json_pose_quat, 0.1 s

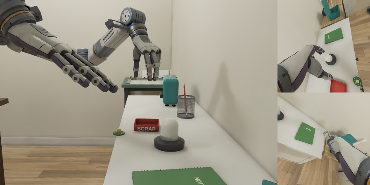R 603 -56 226, 5 -1 -100, 96 28 5, 28, tips 55 104 75, 26 141 101, 5 154 102, -18 145 97, -40 121 88. L 572 375 228, -1 0 -100, -83 55 1, 90, tips 15 6 124, 24 -99 125, 6 -100 125, -10 -40 66, -22 -39 60. Base. Camera 938 -407 318, -43 88 -17, 90 44 0
{"right": {"position": [0.603, -0.056, 0.226], "rotation": [0.026, 0.600, 0.799, 0.011], "gripper": 0.028, "thumb": [0.055, 0.104, 0.075], "index": [0.026, 0.141, 0.101], "middle": [0.005, 0.154, 0.102], "ring": [-0.018, 0.145, 0.097], "little": [-0.040, 0.121, 0.088]}, "left": {"position": [0.572, 0.375, 0.228], "rotation": [0.002, 0.472, -0.882, -0.002], "gripper": 0.090, "thumb": [0.015, 0.006, 0.124], "index": [0.024, -0.099, 0.125], "middle": [0.006, -0.100, 0.125], "ring": [-0.010, -0.040, 0.066], "little": [-0.022, -0.039, 0.060]}, "base": [0.000, 0.000, 0.000]}

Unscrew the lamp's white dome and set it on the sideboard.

{"right": {"position": [0.601, -0.003, 0.192], "rotation": [0.040, 0.546, 0.836, 0.021], "gripper": 0.029, "index": [0.027, 0.143, 0.097], "ring": [-0.018, 0.145, 0.098], "little": [-0.040, 0.123, 0.085]}, "left": {"position": [0.614, 0.369, 0.197], "rotation": [-0.001, 0.345, -0.939, 0.000], "middle": [0.006, -0.099, 0.125], "ring": [-0.010, -0.040, 0.067], "little": [-0.021, -0.039, 0.060]}}
